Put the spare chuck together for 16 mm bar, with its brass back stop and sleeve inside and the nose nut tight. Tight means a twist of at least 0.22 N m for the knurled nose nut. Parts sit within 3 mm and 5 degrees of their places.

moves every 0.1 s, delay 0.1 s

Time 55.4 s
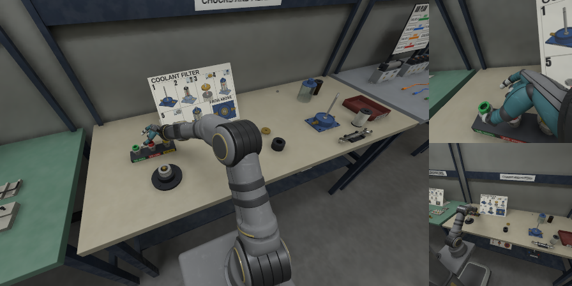C545 R425627387419555478473500596042t513502605i513576605m506537562e512565318

hold
hold
R491506496t500504500i500495500
R481512493t500510500i500490500
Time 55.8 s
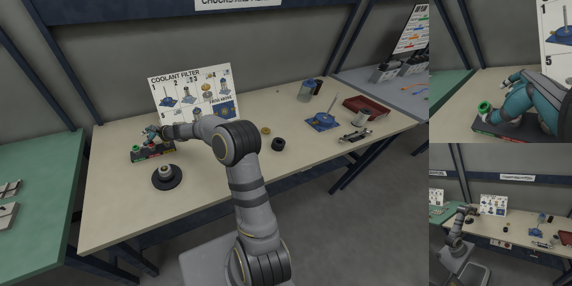C545 R425628387419555478474500597042t513502605i513576605m506537562e512565318

R477516491t500503500i500497500
R480517493t500511500i501490500m500500498
R486516495t500501500i500497500m499500500
R491515497t500502500i500497500
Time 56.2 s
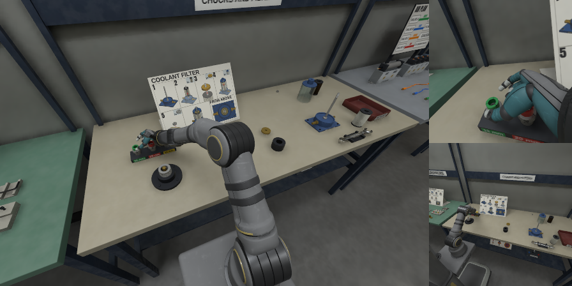C545 R419632385419555478474500597032t513508605i513569606m506537562e509567320

R494511498t500500499i500497500m500500501
Rt500511498i501488498m500500499
Rt500501500i500501500m500500501
Rt499500500i499504500
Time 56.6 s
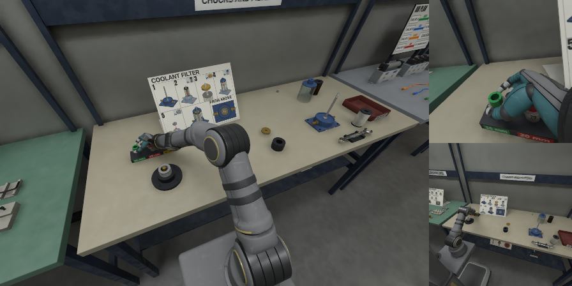C545 R416636384419555478474500597020t513515604i514559605m505537561e507570322

Rm500500501
hold
Rt500499500
hold
R501499500
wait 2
Rt500505500i500495500
R500499500
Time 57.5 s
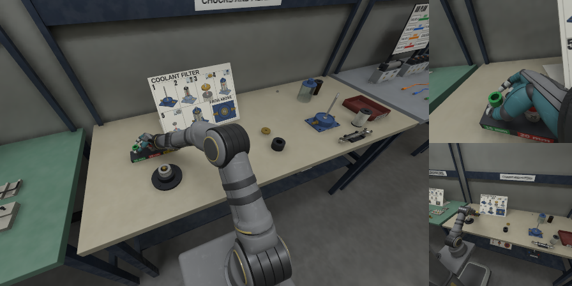C545 R416636384419555478474500597026t512513604i512566605m505537562e507570321

Ri500495500
Rt500504500i500495500
Rt500504500i500495500
Ri500495500
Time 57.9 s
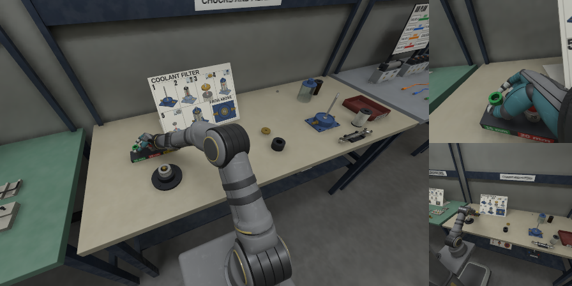C545 R416636384419555478474500597018t513518604i513560605m505536562e507570321

Rt500503500i500495500
Rt500504500i500499500
Ri501494498
Rt501510498i502488497m500500497
Rt501515496i502483495
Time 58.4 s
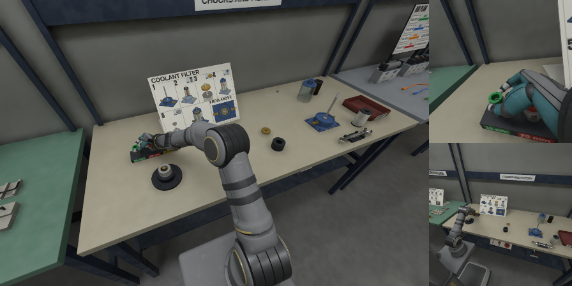C545 R416636384419555478474500597014t513520605i513557605m505536562e507570321

Rt501516495i502485495
Rt501517495i502484495m500500497
hold
R501494500m500500497
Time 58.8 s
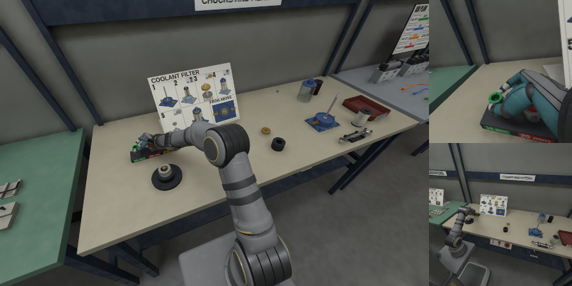C545 R416636384419555478474500597012t512521604i513555605m505537559e507570321

R501485500m500500497
R503472498500499500500
R508462495500498500500
R520459487500494500500t503516496m500500498
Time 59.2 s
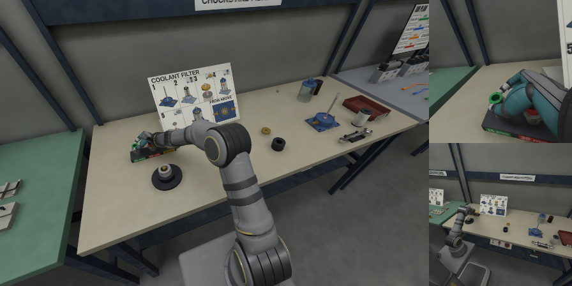C545 R416633384419555478474500597012t512522604i512555605m505537555e508568320

R534463476500489500500
R547469466500485500500
R554475460500483500500m500501499
R557477458499482500500
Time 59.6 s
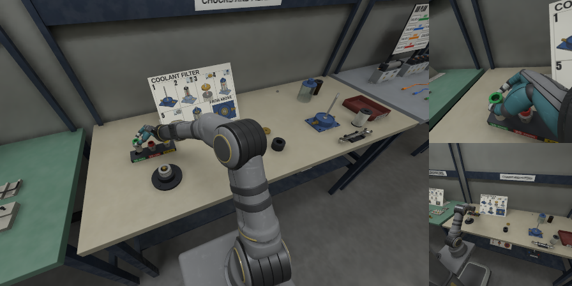C545 R423622379421555473467500595012t512522604i512555605m505537554e514559312

R558478458499481500500
R555484459499482500500
R551494463499483500500
R539506471499486500500
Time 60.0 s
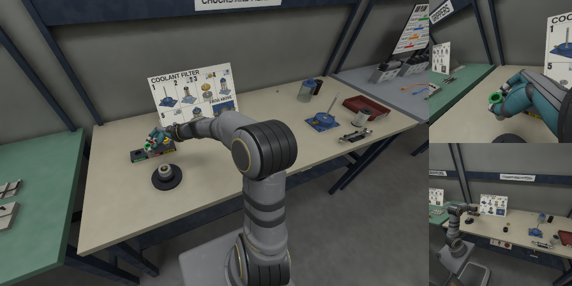C545 R443614363429555457448500585012t512522604i512555605m505538553e520552300

R525515482
R512517492
hold
R501506500
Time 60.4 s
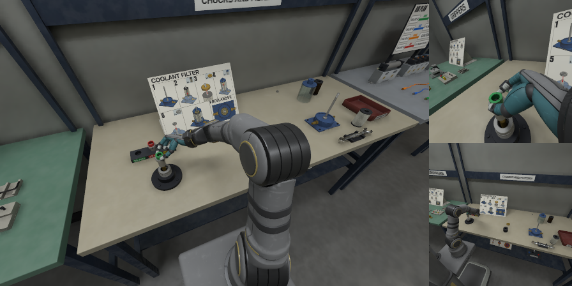C545 R452617355434555448438500579012t512522604i512555605m505538553e523550298

hold
hold
hold
hold
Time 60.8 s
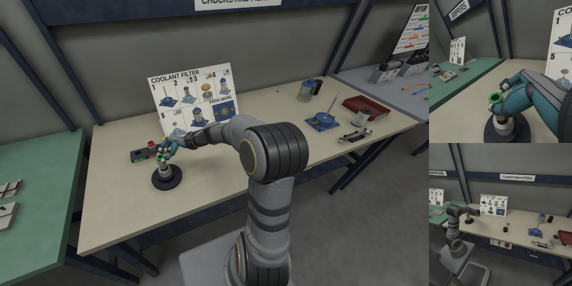C545 R453618355435555448438500578012t512522604i512555605m505538553e523551299

R501501500
R500503500501500500500
R500505500
R500506500
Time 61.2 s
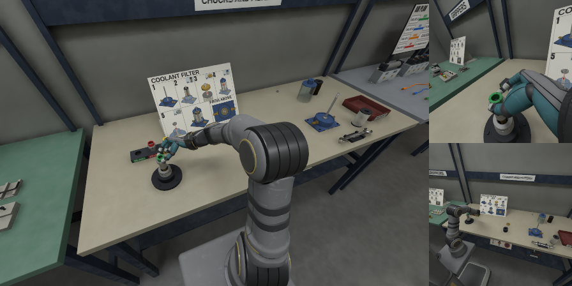C545 R453619355435555448438500578012t512522604i512555605m505538553e523551299

R501506500
R501507500
R501507500
R500507501
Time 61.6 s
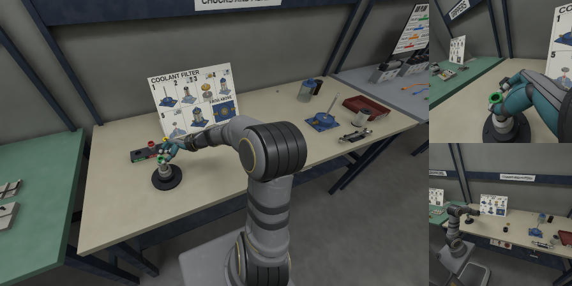C545 R453621354435555448438500578012t512522604i512555605m505538553e523551300

R500506501
R500506501
R501507500
R501507500
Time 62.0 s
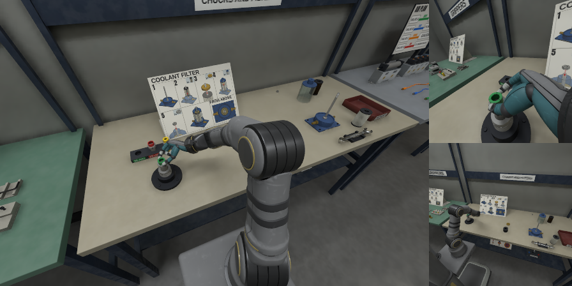C545 R453623355435555448438500578012t512522604i512555605m505538553e523552302

R501507500
R500507501
R500507500
R500507500
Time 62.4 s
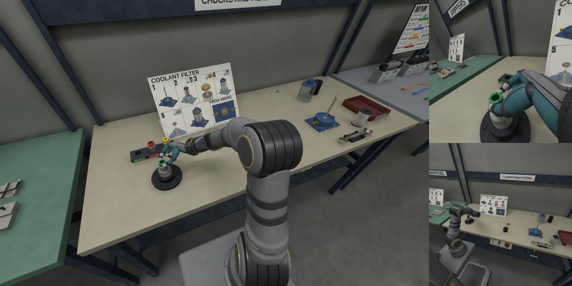C545 R453626354435555448438500578012t512522604i512555605m505538553e523553303

R501507500
R501506501
R501506501
R500506501
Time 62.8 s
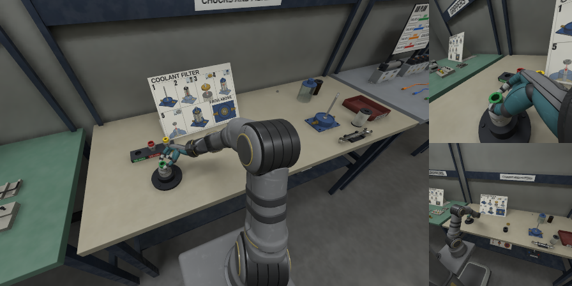C545 R453628354435555448438500578012t512522604i512555605m505538553e523553305

R500505500
hold
hold
hold
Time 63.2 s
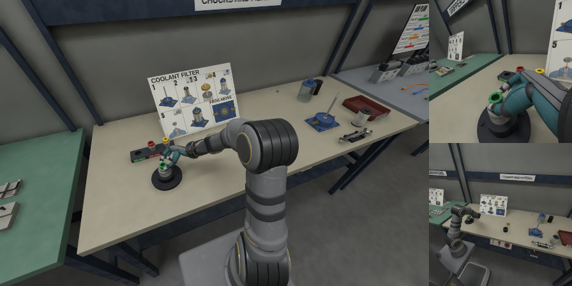C545 R452630355435555448438500578012t513522604i512555605m505538553e523554306

Rt502511497i502489497
Rt500503500i500497500
Rt500499500i500501500
Rt500498500i500501500
Rt500498500i500502500
Rt500498500i500502500
Rt500494500i500507500m500499502
Rt500489500i500512500m500500505
